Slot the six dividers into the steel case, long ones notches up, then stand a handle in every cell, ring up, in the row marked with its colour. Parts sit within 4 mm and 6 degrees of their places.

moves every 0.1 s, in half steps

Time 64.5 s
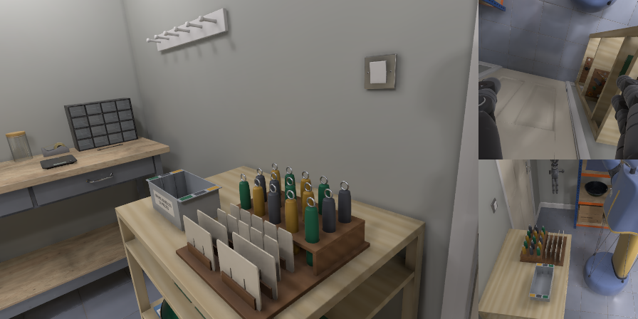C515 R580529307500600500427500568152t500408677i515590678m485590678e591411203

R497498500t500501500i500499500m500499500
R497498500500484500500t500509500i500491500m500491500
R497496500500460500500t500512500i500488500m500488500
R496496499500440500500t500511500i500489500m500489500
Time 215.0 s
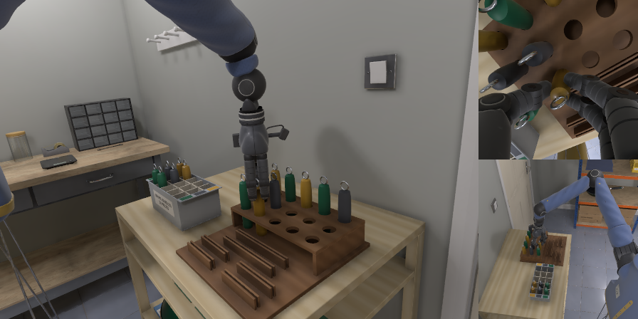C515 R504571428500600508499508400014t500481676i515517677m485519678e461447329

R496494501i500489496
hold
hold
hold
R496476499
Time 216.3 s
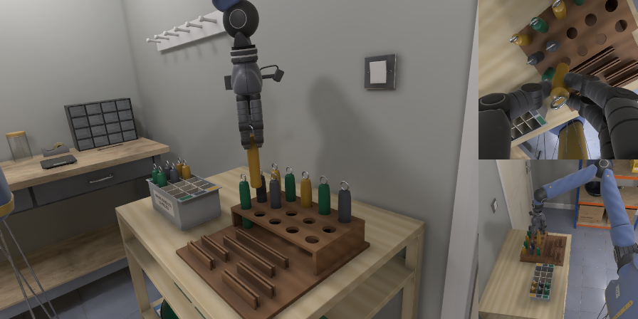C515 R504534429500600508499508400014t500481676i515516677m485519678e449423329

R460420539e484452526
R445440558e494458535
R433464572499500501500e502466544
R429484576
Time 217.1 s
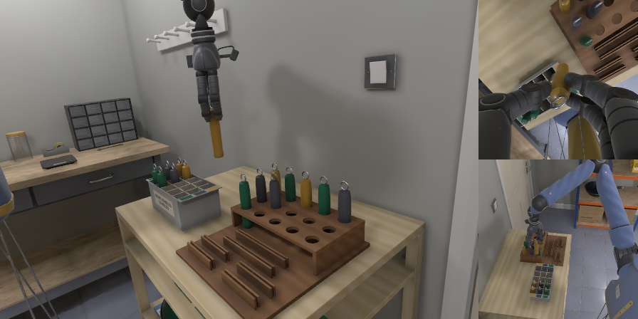C515 R478523457501600506499506400014t500481676i515516677m485519678e449407349

R432538571501500501500e531508560
R433544569e525504566
R435544568501500501500e524504567
R436544566
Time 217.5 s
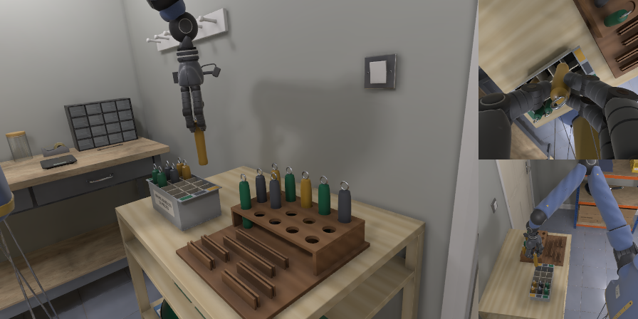C515 R464532473500600506499506400014t500481676i515516677m485519678e454405366

R439542561501500501500
R451534548
R467522535
R482510516
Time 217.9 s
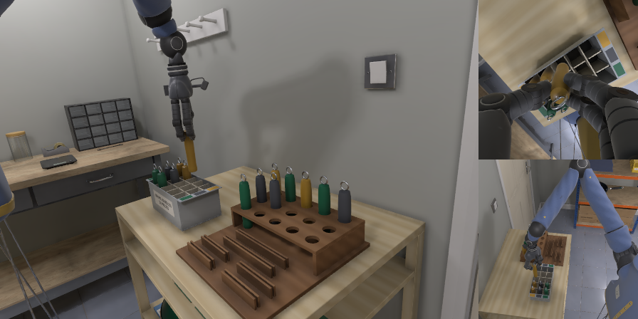C515 R455540483500600505498505400014t500481676i515516677m485519678e457404380

hold
hold
hold
R499512499501496501500
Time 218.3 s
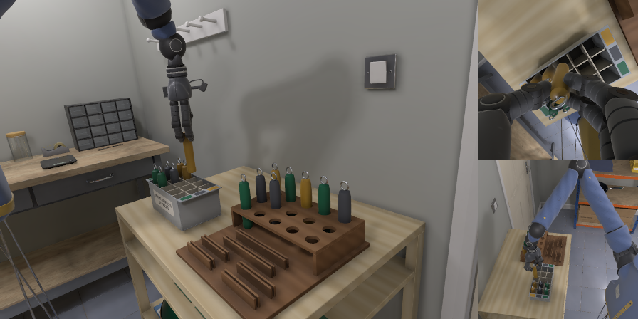C515 R454541484499600506498506400014t500481676i515516677m485519678e457405380

R500526500501494501500
R501536499503496500500
R499540499
R496546499e523532511
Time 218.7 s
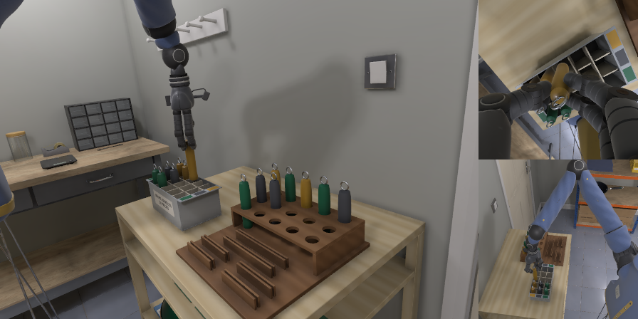C515 R454549484499600508501508400014t500481676i515516677m485519678e460409381

R497550500500498500500e526536516
R497560500e526538522
R497568500e527540524
R496562499i500490497m500486495e524538521
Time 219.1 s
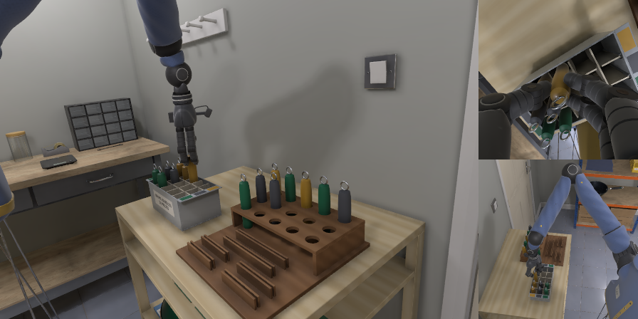C515 R454562484498600507502507400014t500481676i515516677m485519678e465416387

R496546499e519532515
R496532499e513526510
R497520500t500511496i500493497m500490496e510520504
R497508500t500504499i500498499m500496499
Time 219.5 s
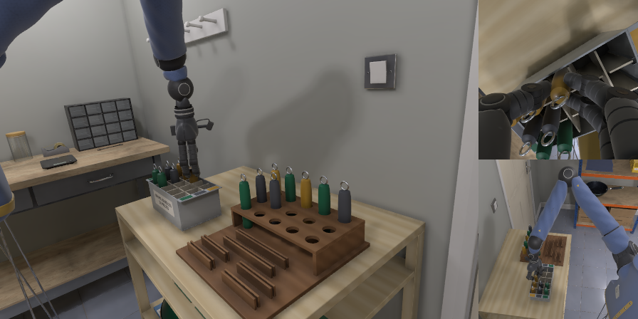C515 R454571484498600507502508400014t500481676i515516678m485519678e468420390

Rt500499500i500501500m500501500
Rt500498500i500502500m500502500
R497498500t500497500i500503500m500503500
Rt500497500i500503500m500503500
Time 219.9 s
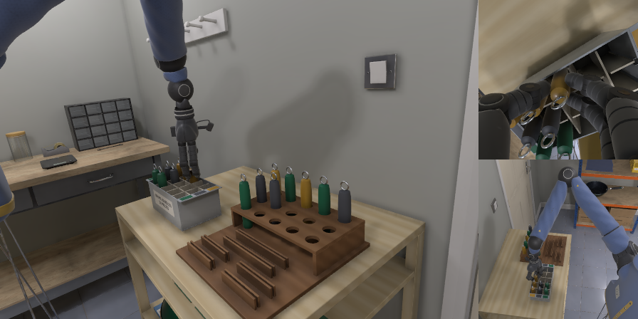C515 R454571484498600508502508400019t500478676i515519678m485522678e468421390

Ri500503500
Rm500501500
hold
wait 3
R496498499
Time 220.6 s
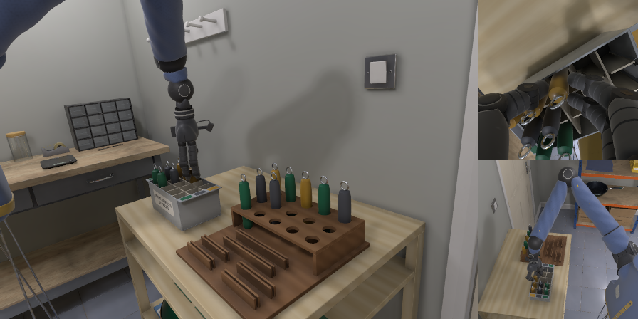C515 R454571484498600508502508400024t500476676i515521678m485524678e468421390

hold
hold
hold
R497476500
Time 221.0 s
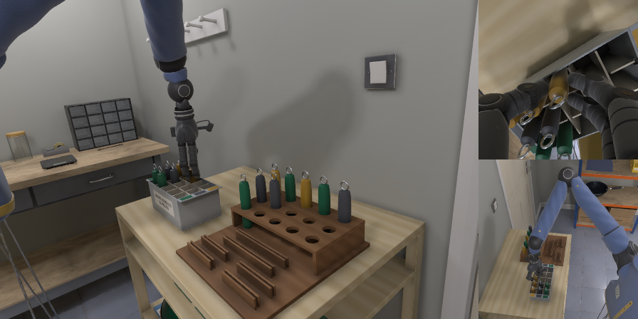C515 R454571484498600508502508400024t500476676i515521678m485524678e468421390

R497450500t500499500i500503500m500501500
R497420500t500498500
R499402499i500503500
R503402494t500498500i500502500m500501500e472464457
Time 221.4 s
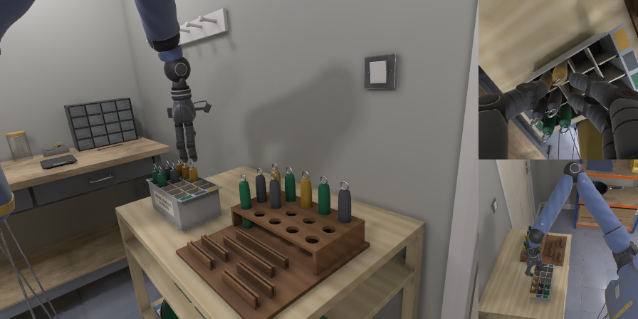C515 R455554483499600508502508400028t500474676i515524678m485525678e463413383

R512416487e478476457
R538444472e488494446
R563472455499502499500e496512438
R578496439e503528433
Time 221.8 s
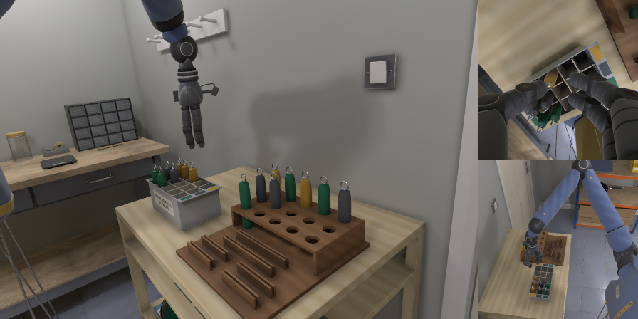C515 R465544476499600508502508400029t500473676i515525678m485525678e459411371

R585508435500502500500
R585514435
R586516433499502499500
R582514435
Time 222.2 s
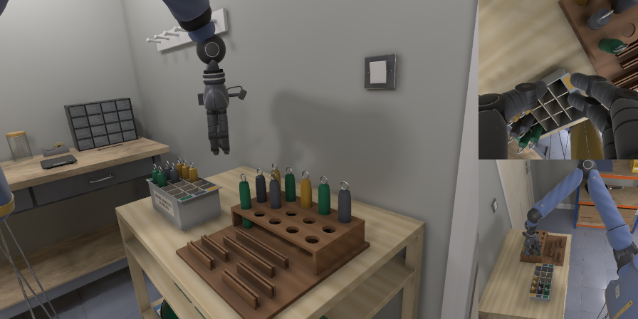C515 R484548461498600509500509400029t500473676i515525678m485525678e460418357

R582514435499502496500e505534455
R586516433e505536457
R586516433e504532465
R585516435499502499500e504528473
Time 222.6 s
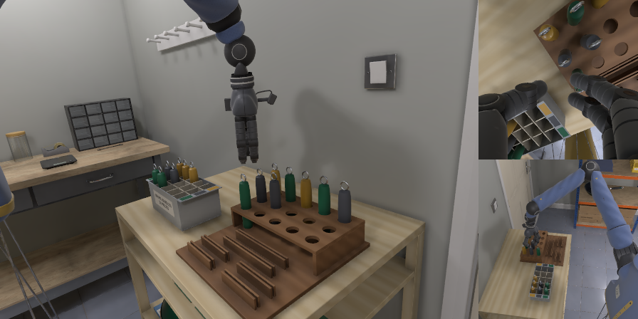C515 R503552447498600509500509400029t500473676i515525678m485525678e460424347

R578514439e504524479
R563508452499502496500e504520484
R543504467
R521500481
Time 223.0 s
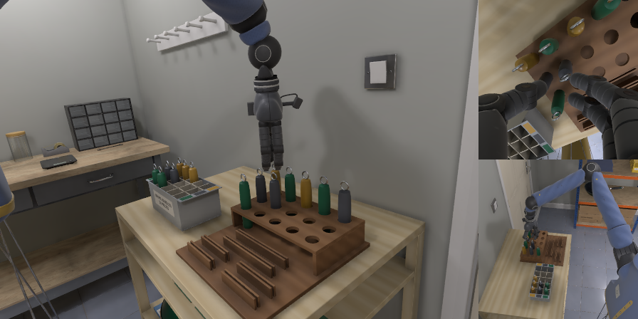C515 R516555437499600508499508400029t500473676i515525678m485525678e460428343

hold
hold
hold
R499512501
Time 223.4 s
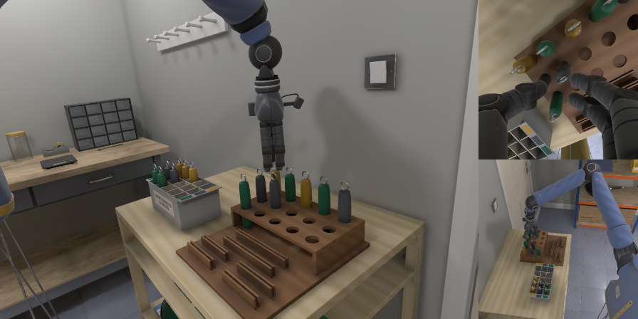C515 R516555437500600508499508400029t500473676i515525678m485525678e460428343

R497528500
R497540500
R499544499
R499542499
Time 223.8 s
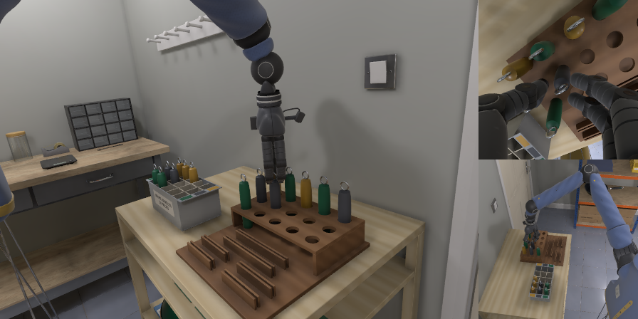C515 R516564437500600508499508400029t500473676i515525678m485525678e462431345

R497536500t500504500i500496500m500496500
R494530500i500495500m500495500
R497520500t500504500m500495500
R497508500t500504500i500495500m500495500
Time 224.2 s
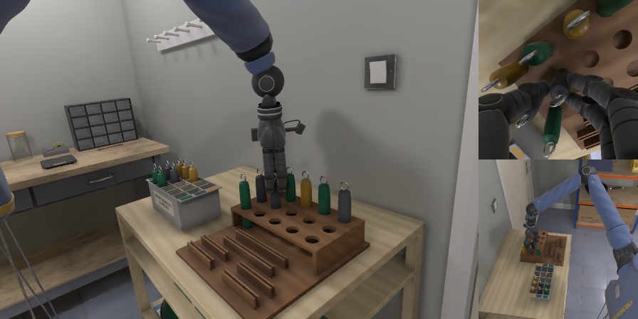C515 R516571437500600508499508400021t500477676i515521678m485521678e464434346

R497500500t500504500i500495500m500495500
Rt500499500i500495500m500498500
Rt500503499i500498499m500497499
Rt500510496i500494497m500493497
Rt500513496i500493497m500492497
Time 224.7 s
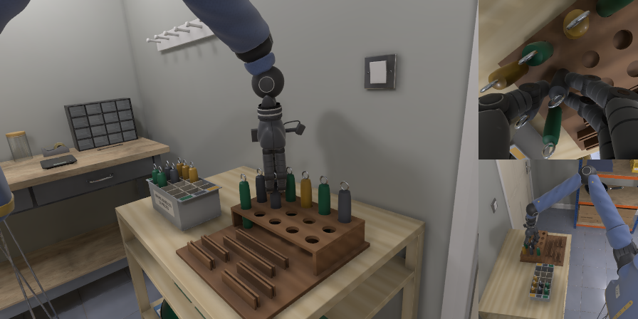C515 R516571437500600508499508400017t500478676i515518678m485518678e464435346

Rt500511496m500492497
Rt500511496i500493498m500491497
R496492499i500492497
R496474499t500511496m500490496
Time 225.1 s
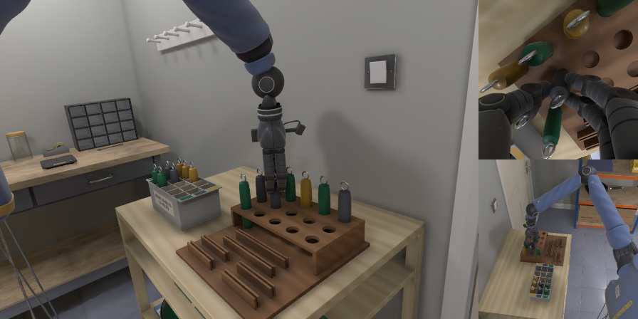C515 R516571437500600508499508400016t500480676i515518678m485518678e464434346

R497452500
R496424501i500491497e487480490
R496402501t500513495m500489496
R496392499t500514494i500490496m500488495
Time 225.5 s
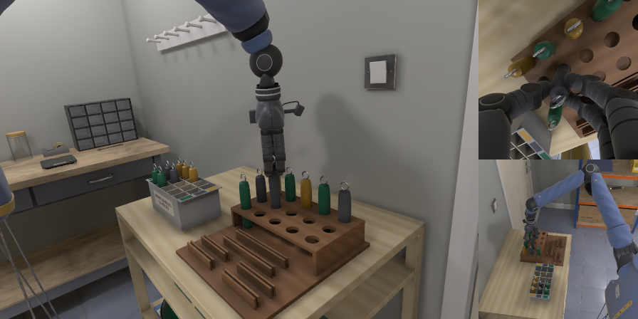C515 R516556437500600508499508400015t500480676i515518677m485518678e460429343

R494390500t500515494i500489496m500487495
R492388503
R483390509
R459404522e479462507
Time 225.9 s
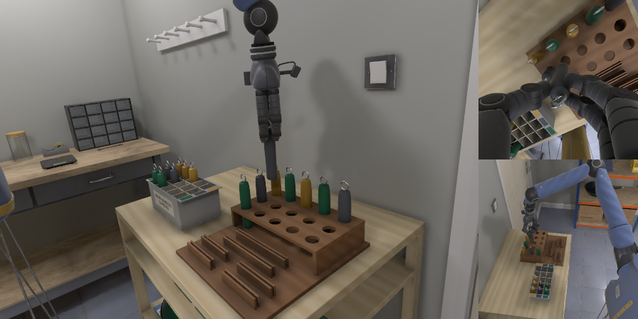C515 R515533437501600509499509400015t500480676i515517677m485518678e454418342

R436424535
R419450544499498501500
R406468551
R403488554499498501500
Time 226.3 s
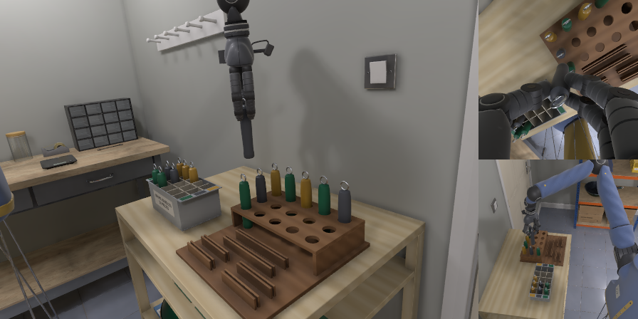C515 R499522447501600508499508400015t500480676i515517677m485518678e450411343

R403498554499498501500
R402510553499496501500e509494528
R402518553e512498531
R406530551500498503500e516500538
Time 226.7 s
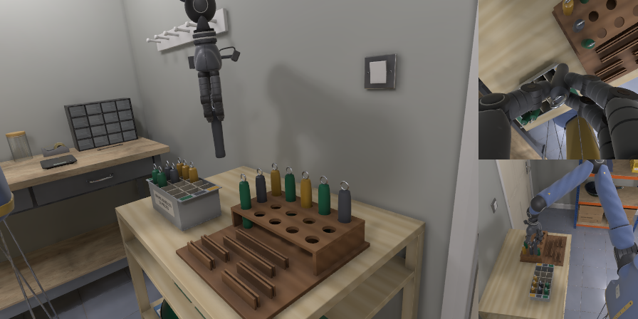C515 R478524458501600506501506400015t500480676i515517677m485518678e450407350

R410538550500498503500e518502542
R410544550500498503500e521502548
R410546547e521502553
R413546547501498501500e521502559
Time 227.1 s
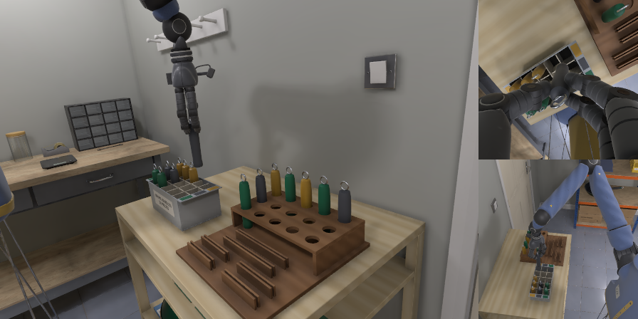C515 R460533469500600505502505400015t500480676i515517677m485518678e453405362

R416542544501498501500e520504560
R431532537501498501500e515506551
R451524525
R473512513
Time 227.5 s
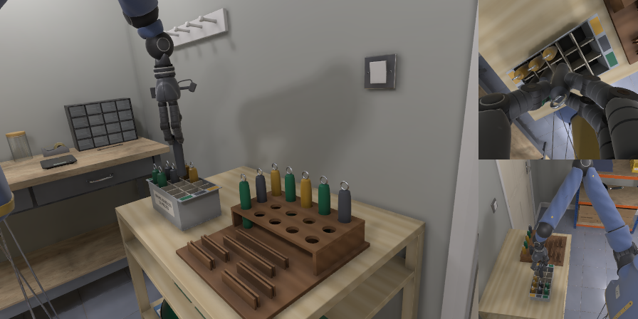C515 R446541477500600505503505400015t500480676i515517677m485518678e455404375

hold
hold
hold
R496512499503500500500
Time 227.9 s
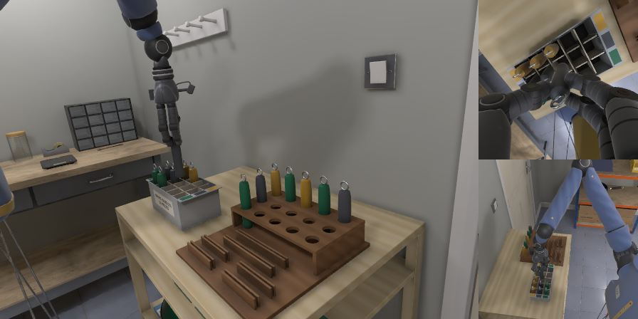C515 R445541477500600506503506400015t500480676i515517677m485518678e456404375

R496526496
R497536494503500500500
R499538499
R497544500
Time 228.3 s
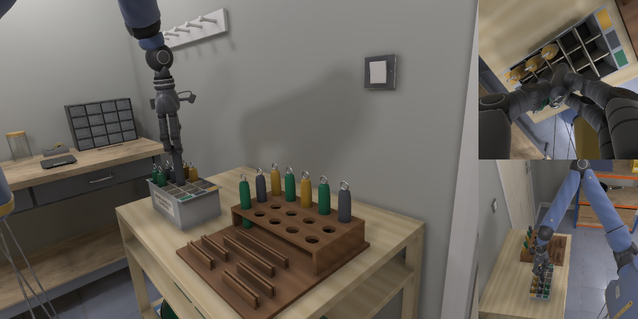C515 R445549476499600508503508400015t500481676i515517677m485518678e459409376

R496550501
R494562500
R497568500
R499560499e529544519
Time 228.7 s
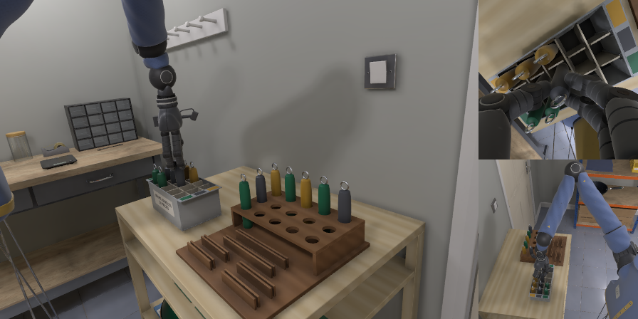C515 R445563477499600507503507400015t500481676i515517677m485518678e464415383

R499546499
R496532499
R494522500t500511496i500492497m500490496
R496508501t500504499i500497499m500497499
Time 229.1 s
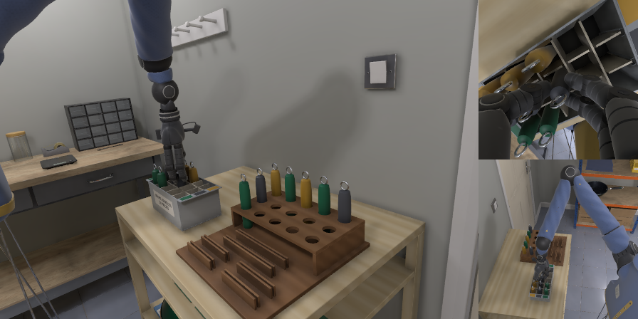C515 R445571476499600508503508400015t500480676i515517677m485518678e467420386

R497500500t500499500i500501500m500501500
Rt500498500i500502500m500502500
Rt500497500i500503500m500503500
Rt500497500i500503500m500503500
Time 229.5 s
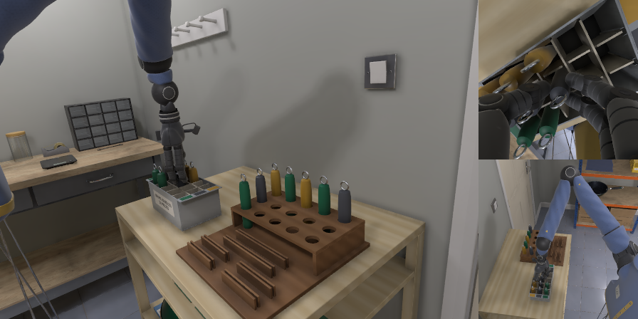C515 R445572476499600508503508400020t500478676i515519677m485521678e467420386

Ri500503500
hold
Ri500502500m500502500
Rt500499500
Ri500502500
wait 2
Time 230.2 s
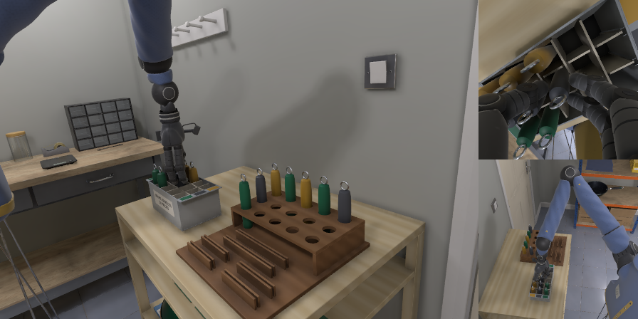C515 R445572476499600508503508400026t500475676i515524678m485524678e468420386

R497478500
R497454500t500498501i500501501m500501500
R496428499
R497410497
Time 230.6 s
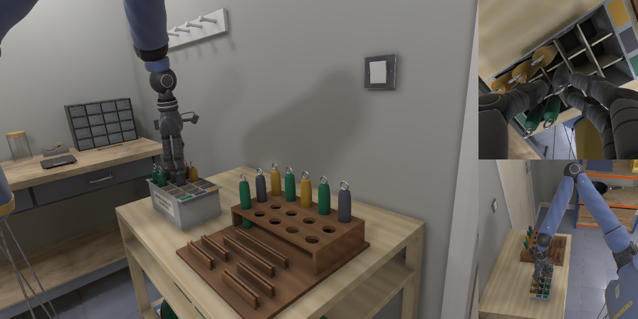C515 R445561476500600508503508400029t500473677i515525678m485525678e464415382

R507410493e474470450
R518426484e479486444
R545448468e486502431
R567466451499502501500e491518420
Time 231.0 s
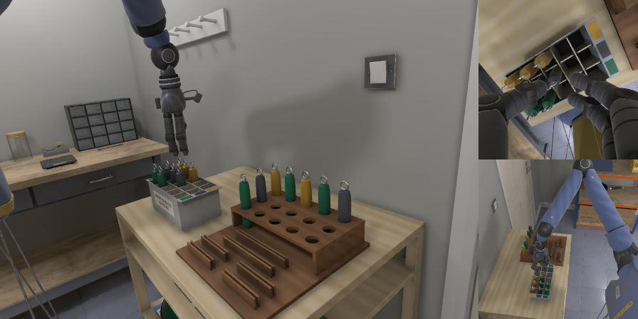C515 R452547471499600508503508400029t500473677i515525678m485525678e459411369

R579482440e497530419
R582496438499502499500e500536428
R581504439499504499500
R581510439
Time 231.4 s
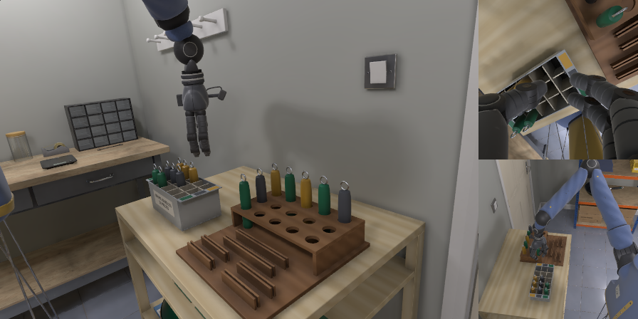C515 R471546458498600509501509400029t500473677i515525678m485525678e458418352

R579516440
R579522440499502496500
R577524443500504497500e505544457
R573524445e505542463
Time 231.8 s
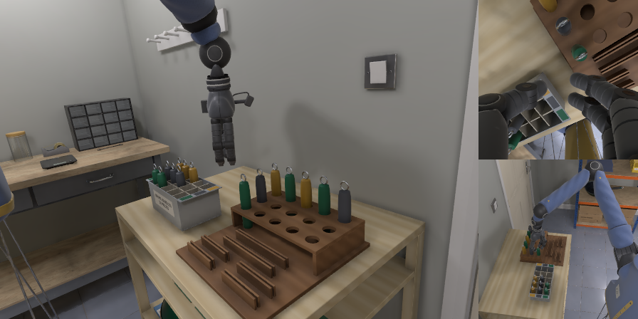C515 R488552445499600509499509400029t500473677i515525678m485525678e458426341

R559520454497502497500e504532476
R539512471e504520487
R518506487e504510496
R503500494e503504500
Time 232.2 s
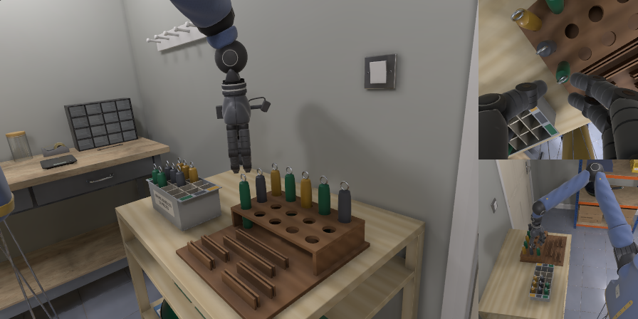C515 R496555440499600508499508400029t500473677i515525678m485525678e458430337

Re501504499
R497496500
R497500500
R499512501
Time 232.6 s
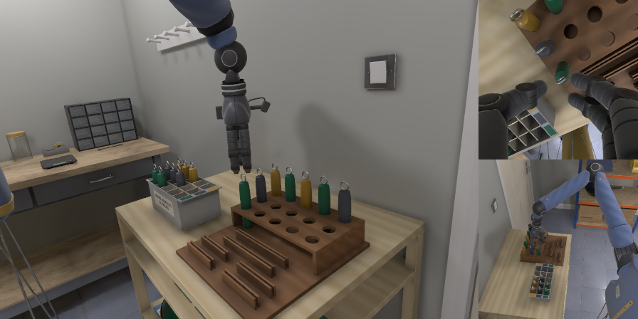C515 R496555439500600508499508400029t500473677i515525678m485525678e458430337

R499526501
R497536503
R496542501
R497542500
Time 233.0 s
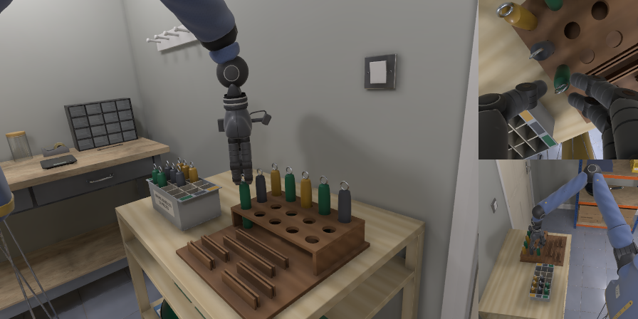C515 R496564440500600507499507400029t500473677i515525678m485525678e461433339

R497538500t500505500i500495500m500496500
R497528500t500506500i500494500m500495500
R496520499t500506500i500494500m500495500
R497508500t500506500i500494500m500495500
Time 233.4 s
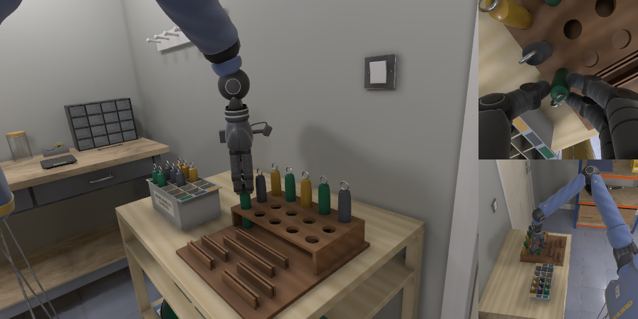C515 R496570440500600507499507400019t500479677i515520679m485521678e462435341

Rt500506500i500494500m500495500
Rt500505498i500497499m500497499
Rt500510495i500492496m500493497
Rt500516492i500488494m500488495
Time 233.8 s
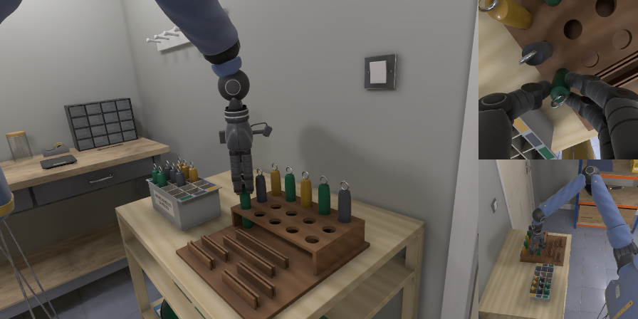C515 R496571440500600508499508400015t500481677i515518678m485520678e463436341

Rt500517493i500487495m500487495
Rm500487495
hold
R496494501
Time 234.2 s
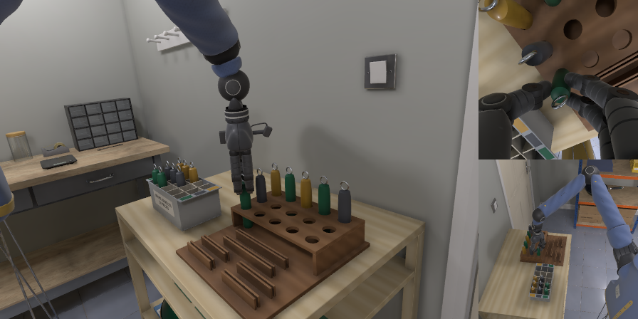C515 R496571440500600508499508400014t500482676i515517678m485519678e463436341

R497478500
R497456500
R497430500
R494412500
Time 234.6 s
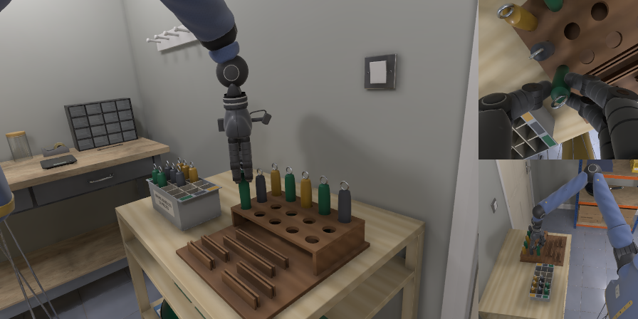C515 R496560440500600508499508400014t500481676i515517678m485519678e460432339

R493404502e478474482
R489408503
R471426513
R447446526
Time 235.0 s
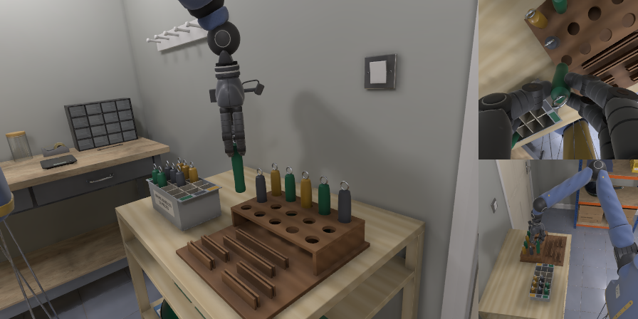C515 R492543442500600508499508400014t500482676i515517678m485519678e455425336

R426468537
R412484543
R407494544499498501500
R406498546
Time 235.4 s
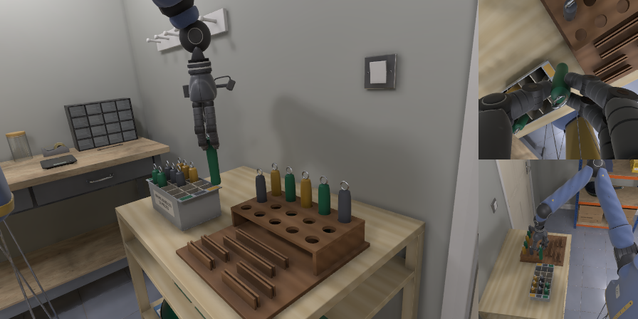C515 R473540451501600507500507400014t500482676i515517678m485519678e454418342

R406500546
R407500544501498501500e508486538
R406498546e507484545
R406500546500498503500e505478552
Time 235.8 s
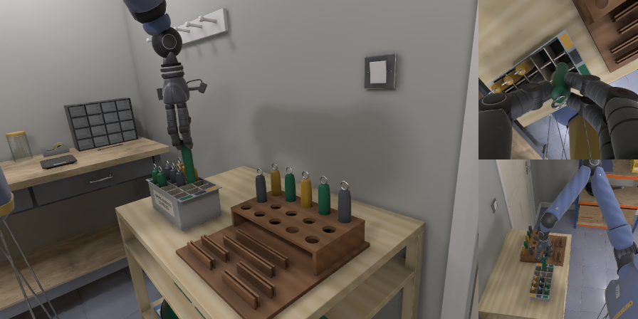C515 R454541461501600507500507400014t500482676i515517678m485519678e455412353

R406500546500498503500e505478558
R413498544
R431498534501498501500
R451498522
